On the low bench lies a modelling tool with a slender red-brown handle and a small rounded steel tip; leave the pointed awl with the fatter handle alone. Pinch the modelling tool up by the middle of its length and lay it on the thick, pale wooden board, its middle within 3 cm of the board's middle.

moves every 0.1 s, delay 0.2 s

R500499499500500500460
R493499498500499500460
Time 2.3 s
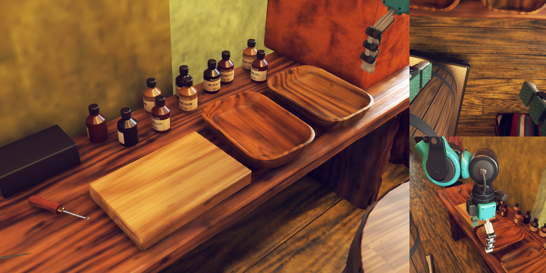C538 R593607443500600500587500550116

R483499495500498500460
R469499491500497500500
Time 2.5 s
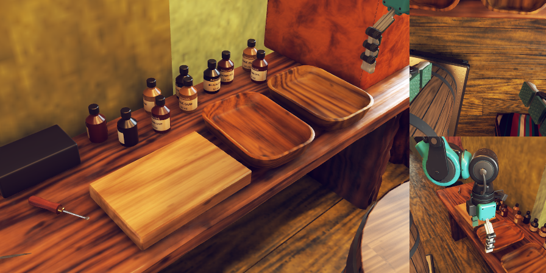C538 R592607443500600500586500551116

R455500488500495500500
R447502486500494500460
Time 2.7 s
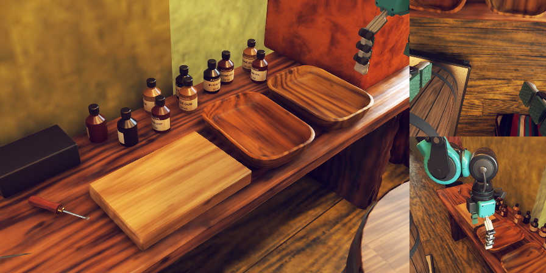C538 R586607441500600500585500552112

R444503485500493501460
R444504486500493501460
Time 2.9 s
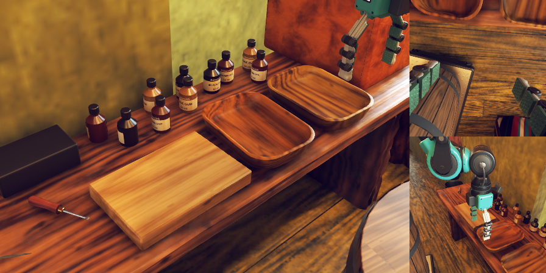C538 R575608438501600500583499556087

R444505486500493501471
R444506486500493501500
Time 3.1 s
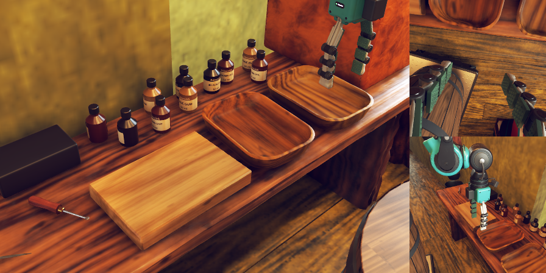C538 R563609435501600500580499560058

R444507485500494501500
R444508485499494501500
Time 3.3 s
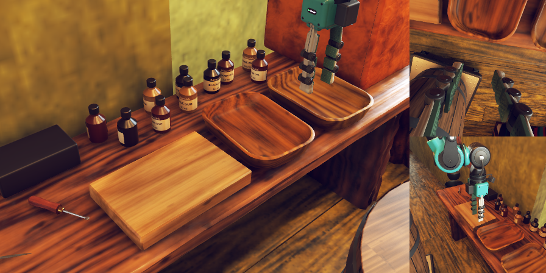C538 R551610432501600500576499564044

R445509486499493501500
R445510487500493501500
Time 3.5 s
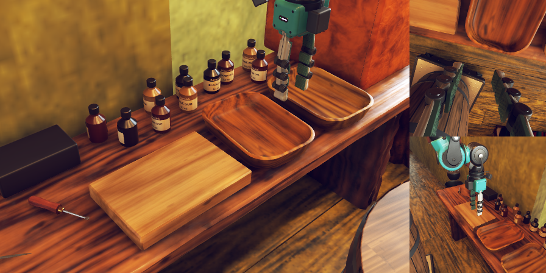C538 R539612428501600500574499568044

R445511486500493502500
R445512486500493502500
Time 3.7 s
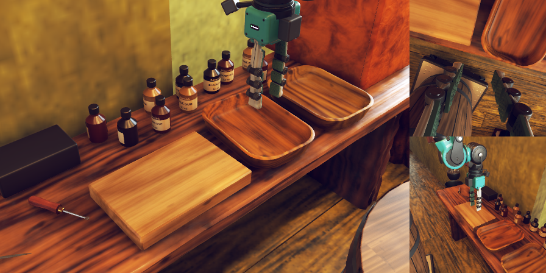C538 R525615424501600500569499572044

R446513486499494501500
R446514487499494501500
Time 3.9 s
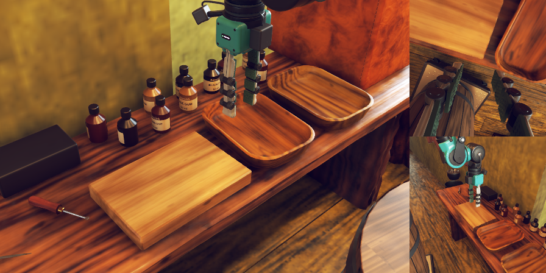C538 R516617422501600501566499575044

R446515487500493501500
R446516487500493501500
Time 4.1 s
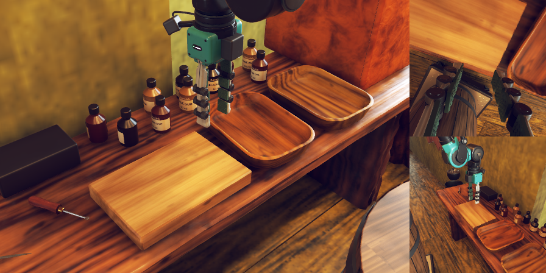C538 R504621419501600500563500578044

R446516486500494501500
R447517487500494501500
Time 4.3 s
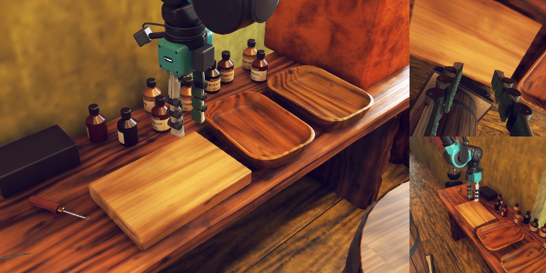C538 R490625415501600500558499582044

R448518487500493501500
R449519487499493501500
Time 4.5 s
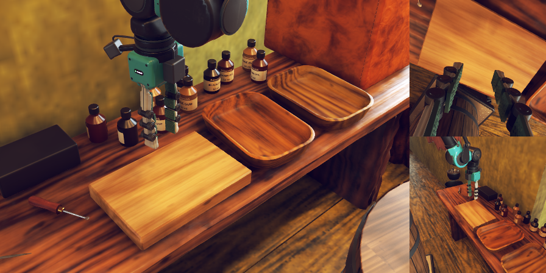C538 R481628413501600501555499584044

R449521487499493501500
R449523488500494501500
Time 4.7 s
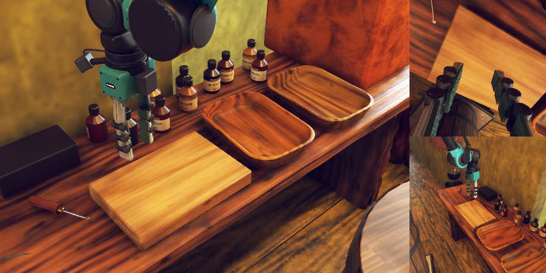C538 R470633410501600500550500586044

R450524488500494501500
R453525488500493501500
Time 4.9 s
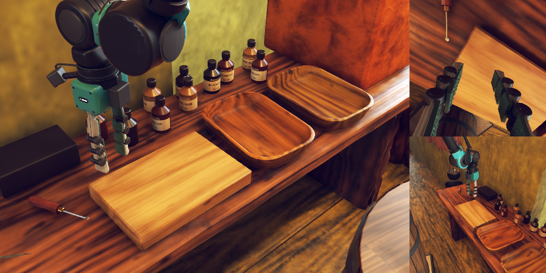C538 R459638407501600500546500589044

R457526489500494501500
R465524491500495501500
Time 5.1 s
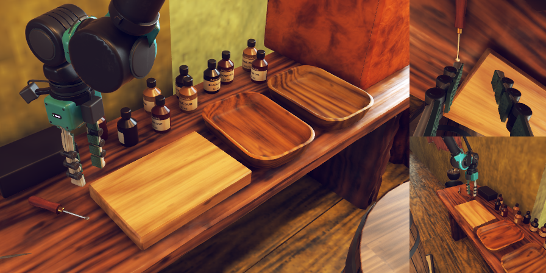C538 R449644404501600500542500591044

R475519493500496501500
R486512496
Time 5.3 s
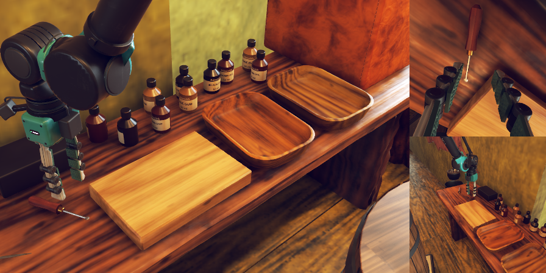C538 R440649402501600500538500592044

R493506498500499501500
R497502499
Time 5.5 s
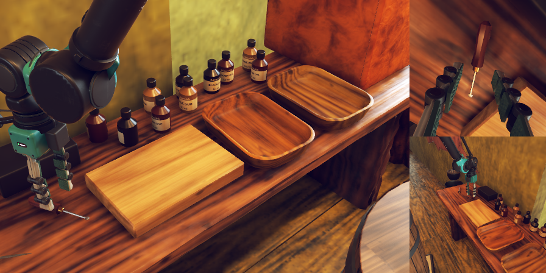C538 R437653401501600500536500593044

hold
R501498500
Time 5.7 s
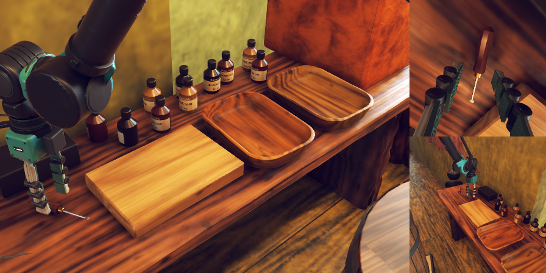C538 R436654401500600500536500593044

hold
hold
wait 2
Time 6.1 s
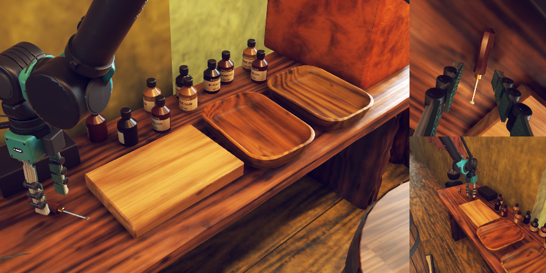C538 R436654401500600500536500593044

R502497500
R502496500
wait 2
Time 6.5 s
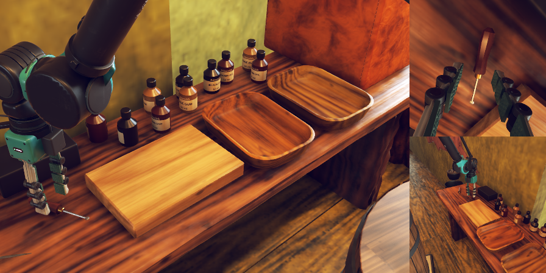C538 R436653401500600500536500593044

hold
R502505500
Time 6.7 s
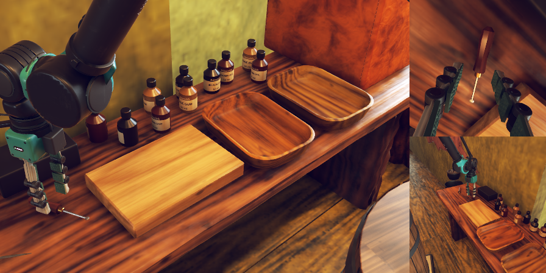C538 R436653401500600500536500593044

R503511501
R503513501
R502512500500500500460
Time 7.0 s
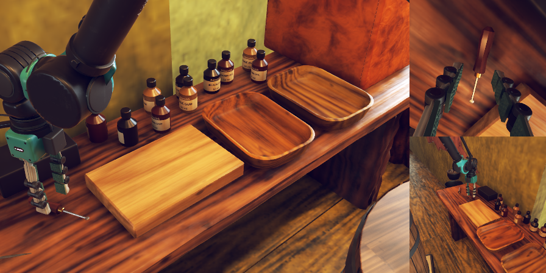C538 R437655401500600500536500593044

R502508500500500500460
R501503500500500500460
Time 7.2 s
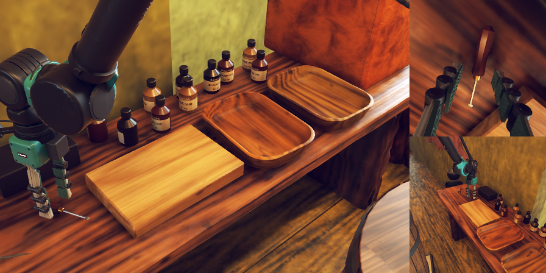C538 R437658401500600500536500593044

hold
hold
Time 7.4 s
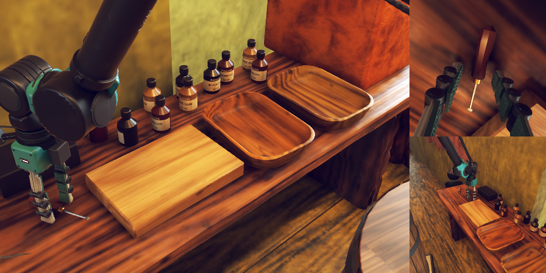C538 R437660401500600500536500593044

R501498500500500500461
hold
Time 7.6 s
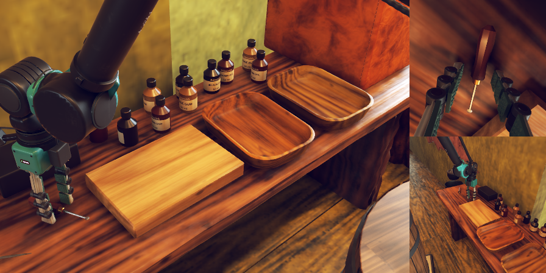C538 R437660401500600500536500593033

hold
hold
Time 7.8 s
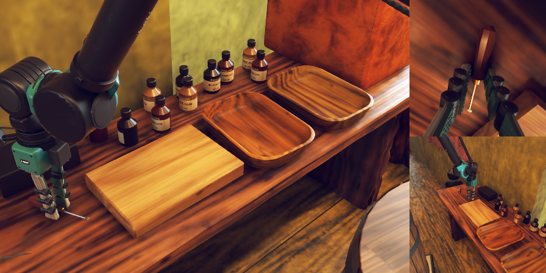C538 R437660401500600500536500593018

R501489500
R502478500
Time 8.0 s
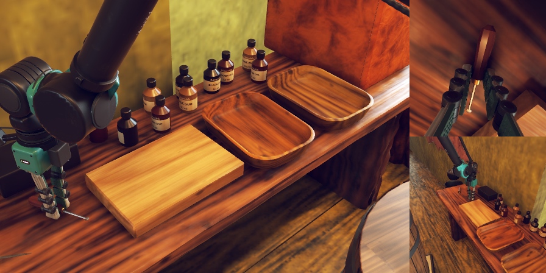C538 R437660401500600500536500593018

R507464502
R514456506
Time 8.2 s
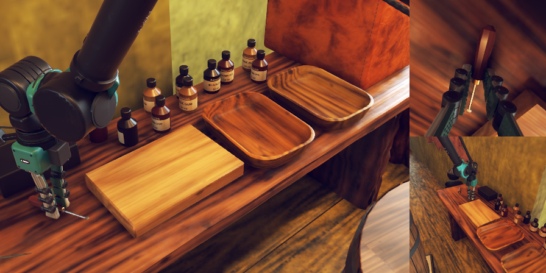C538 R437658401500600500536500593018

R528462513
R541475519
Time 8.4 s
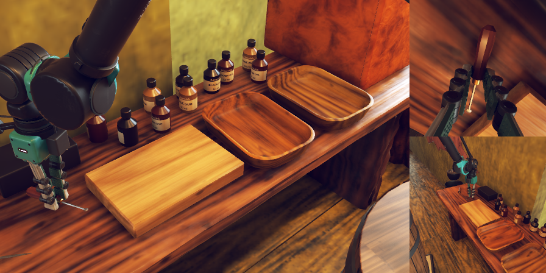C538 R439650402500600500536500593018

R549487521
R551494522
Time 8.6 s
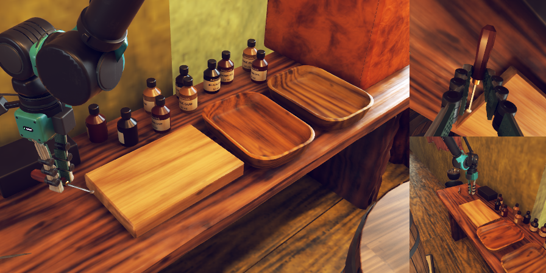C538 R446643405500600500536500593018

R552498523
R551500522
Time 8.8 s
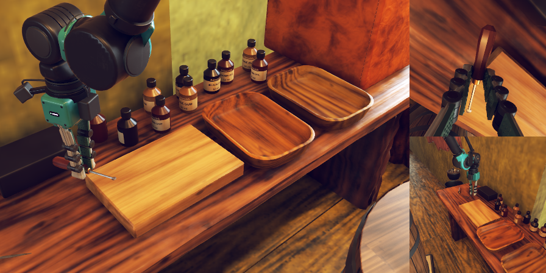C538 R456641410499600500536500593018

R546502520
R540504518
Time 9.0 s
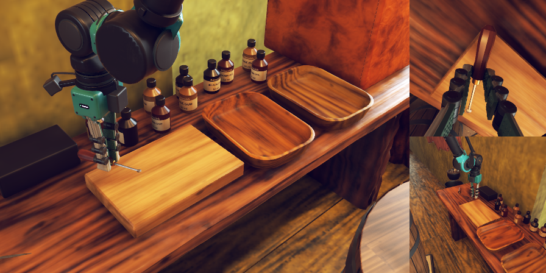C538 R467641415499600500536500593018

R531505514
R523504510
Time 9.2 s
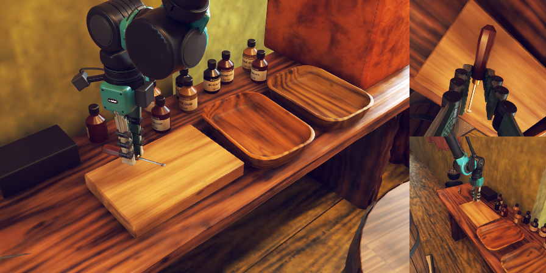C538 R476642419500600500536500593018

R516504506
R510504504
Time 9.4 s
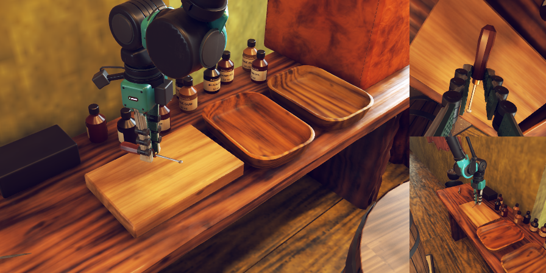C538 R482643422500600500536500593018

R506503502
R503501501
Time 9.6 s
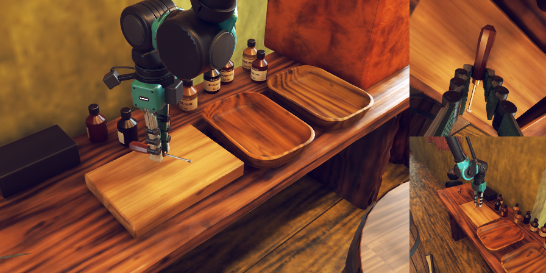C538 R485644424500600500536500593018

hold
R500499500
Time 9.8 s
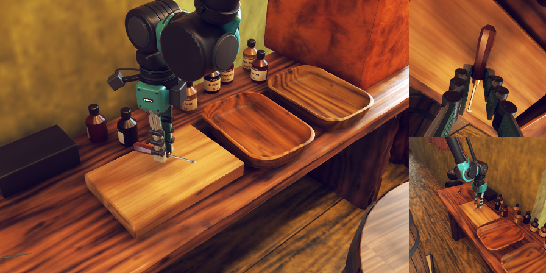C538 R486645424500600500536500593018

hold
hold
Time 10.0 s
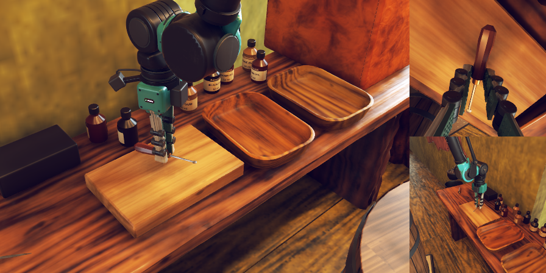C538 R486645424500600500536500593018

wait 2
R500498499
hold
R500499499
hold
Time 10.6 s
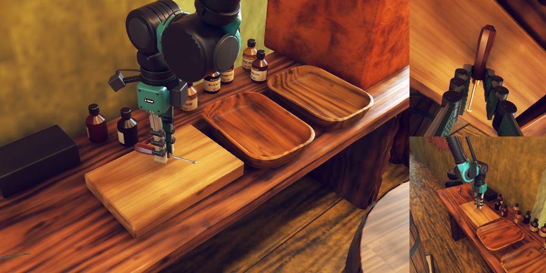C538 R486645424500600500536500593018

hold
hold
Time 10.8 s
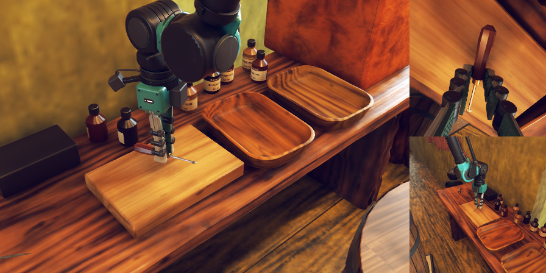C538 R486645424500600500536500593018

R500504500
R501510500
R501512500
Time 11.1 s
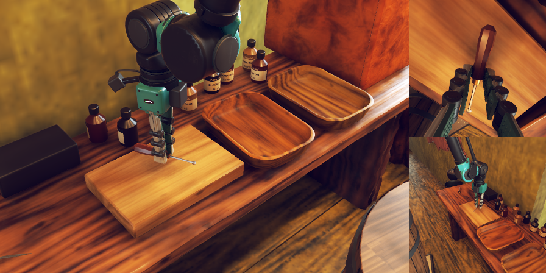C538 R486646424500600500536500593018

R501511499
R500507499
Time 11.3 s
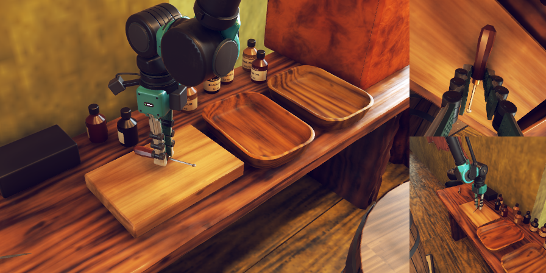C538 R486649424500600500536500593018

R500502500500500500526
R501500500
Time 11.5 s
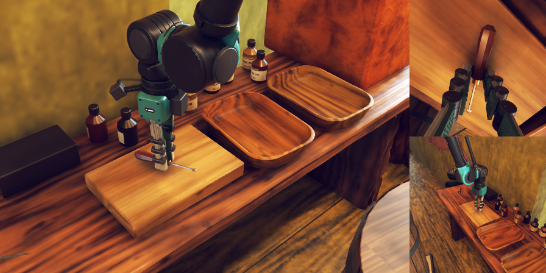C538 R486651424500600500536500593018

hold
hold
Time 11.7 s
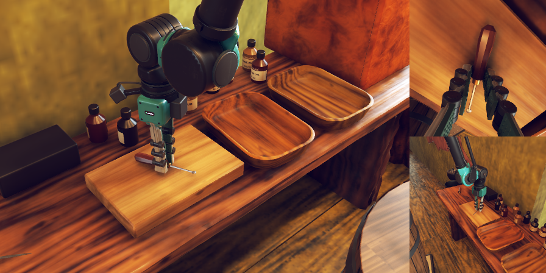C538 R486652424500600500536500593018

hold
hold
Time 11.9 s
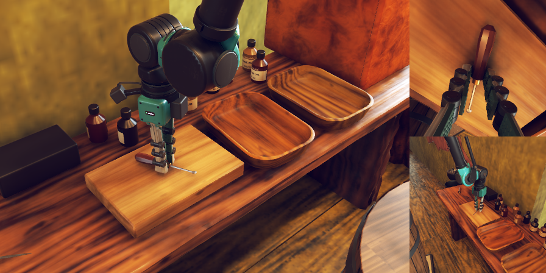C538 R486652424500600500536500593026

hold
hold
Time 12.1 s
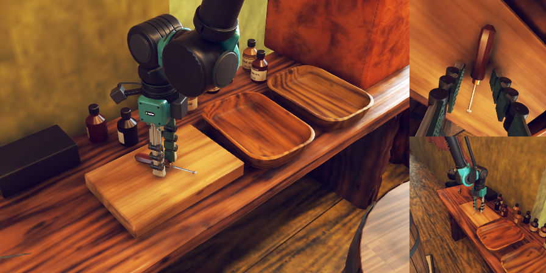C538 R486652424500600500536500593044

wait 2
R500492500
R500483500
R500469499
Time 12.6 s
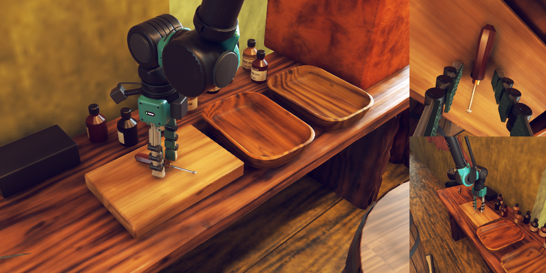C538 R486652424500600500536500593044

R501460499
R501458499
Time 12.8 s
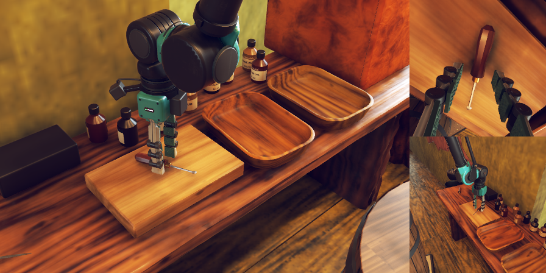C538 R486647424500600500536500593044

R501463500
R500471500
